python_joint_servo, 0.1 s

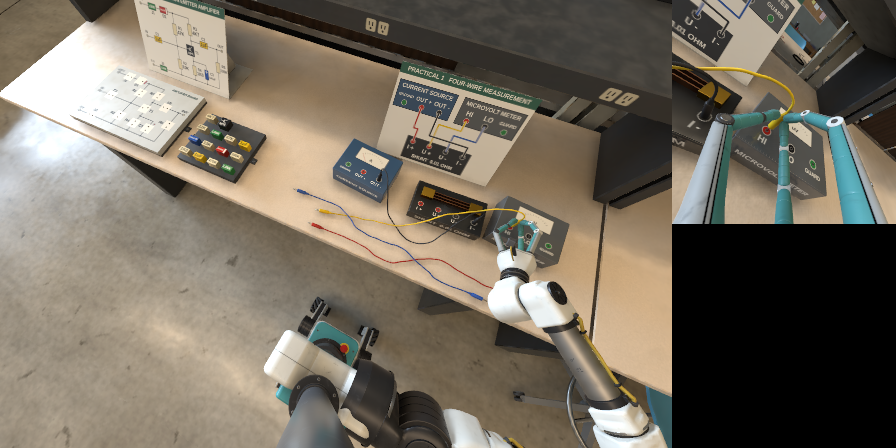R joints 123 80 -109 131 -150 55 -26, 668 -320 118, 94 -3 -33, 3 -98 18, 5, tips 0 -13 200, 3 4 197, -8 5 198. Torso joints 232. Base. Camera 159 17 849, 32 18 -93, 48 -88 -1
arm.servo_j([2.146, 1.394, -1.906, 2.279, -2.613, 0.959, -0.461])
arm.gripper.move(0.005)
arm.move_thumb(0.000, -0.013, 0.200)
arm.move_index(0.003, 0.004, 0.197)
arm.move_middle(-0.008, 0.005, 0.198)
torso.move(0.232)
base.move(0.000, 0.000, 0.000)

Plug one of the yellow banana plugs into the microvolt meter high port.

arm.servo_j([2.133, 1.392, -1.909, 2.278, -2.631, 0.954, -0.449])
arm.gripper.move(0.003)
arm.move_thumb(0.000, 0.005, 0.193)
arm.move_index(-0.003, -0.010, 0.192)
arm.move_middle(-0.003, -0.007, 0.194)
